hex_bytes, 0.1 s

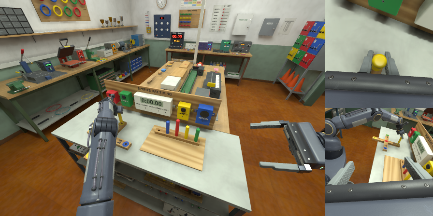R 291 303 236, -88 35 30, 20 -30 93, 110. L -339 601 766, 3 79 61, 100 0 -5, 24. Base. Camera 733, 0 59 81, 100 0 0

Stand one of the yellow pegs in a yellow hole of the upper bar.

7FE8007FC8008008000007CC801847800800800FFF800800800
